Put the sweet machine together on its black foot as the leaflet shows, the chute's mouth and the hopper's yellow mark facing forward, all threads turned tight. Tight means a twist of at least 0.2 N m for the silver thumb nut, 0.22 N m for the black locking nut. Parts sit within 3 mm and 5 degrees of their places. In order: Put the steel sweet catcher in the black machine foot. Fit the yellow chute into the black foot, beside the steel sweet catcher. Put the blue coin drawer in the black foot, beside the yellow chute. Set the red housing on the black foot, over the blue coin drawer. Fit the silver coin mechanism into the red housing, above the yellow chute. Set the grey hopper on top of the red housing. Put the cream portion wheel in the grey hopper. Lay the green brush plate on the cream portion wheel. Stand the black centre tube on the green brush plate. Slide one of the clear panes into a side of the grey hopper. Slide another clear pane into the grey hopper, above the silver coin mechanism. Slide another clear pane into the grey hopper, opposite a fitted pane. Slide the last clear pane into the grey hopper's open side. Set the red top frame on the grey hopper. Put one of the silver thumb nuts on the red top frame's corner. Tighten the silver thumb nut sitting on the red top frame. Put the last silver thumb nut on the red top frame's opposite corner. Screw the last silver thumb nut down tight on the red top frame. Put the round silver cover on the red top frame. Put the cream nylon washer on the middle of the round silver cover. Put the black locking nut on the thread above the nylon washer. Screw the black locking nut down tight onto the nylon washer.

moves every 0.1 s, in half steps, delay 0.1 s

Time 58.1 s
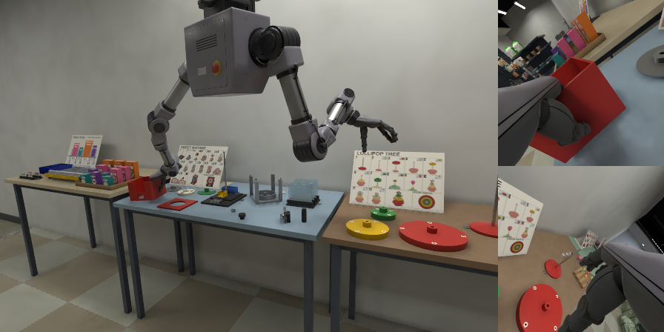C511 R630543550530592475595469501096t515488623i526605624m505606625r484606622l460602603e550536495 L361615669485599507590516459000t515461624i521447626m505449624r489451622l472451609e393514597

R500478500e500478500 L500476500501500504500e500478498
R500462502e500464500 L498460502e498464500
R500458502e500458500 L500454502e498456500
R498462500e498458500 L500458502e502458500
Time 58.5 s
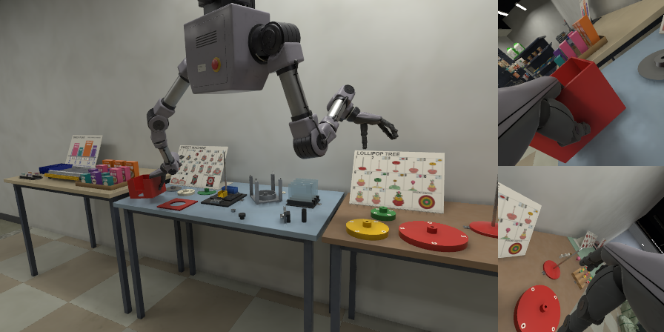C511 R630537550530592475595469501096t515488623i526605624m505606625r484606622l460602603e550530496 L361608669484598507590517459000t515461624i521447626m505449624r489451622l472451609e392508597

R500476500e498470498 L500472500e504472501
R500490500
hold
hold
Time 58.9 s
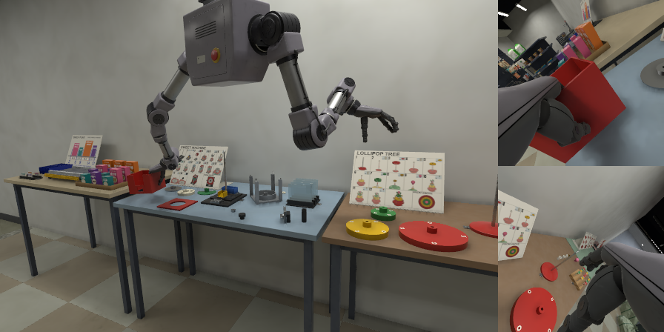C511 R630534550530592475595470501096t515488623i526605624m505606625r484606622l460602603e550526495 L361605669484598507590517459000t515461624i521447626m505449624r489451622l472451609e393505597

hold
hold
L522476499500502502500
L545456498500506502500
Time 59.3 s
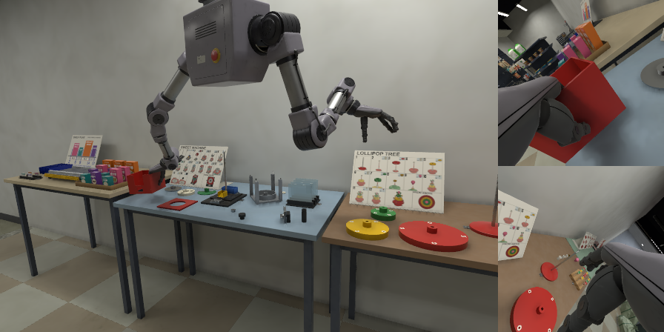C511 R630533550530592475595469501096t515488623i526605624m505606625r484606622l460602603e550526495 L362604668484598507589517459000t515461624i521447626m505449624r489451622l472451609e391503596

L565440495502508502500
L576434490502508502500
L582432489500510502500
L582432491500510500500
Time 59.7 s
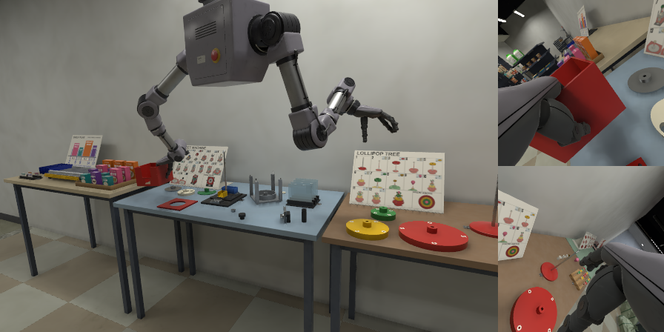C511 R630533550530592475595470501096t515488623i526605624m505606625r484606622l460602603e550526495 L380589666484598509586518453000t515461624i521447626m505449624r489451622l472451609e382493595

L582430489500510500500m500504498r500505498l499501499
L580430489500510502500
L582430489500510502500i498520491l499502499
L582432489500510502500l499500500
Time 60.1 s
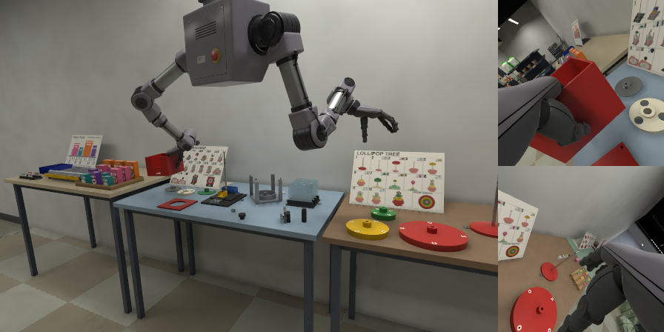C511 R630533550530592475595469501096t515488623i526605624m505606625r484606622l460602603e550526495 L397575664485598510583518447000t515461624i521447626m505449624r489451622l472451609e378485598

L582432489500510502500l499500500
L582432491500510500500l499500500
L582430491500508500500m500503499l499501500
L582430491500508502500l499501500
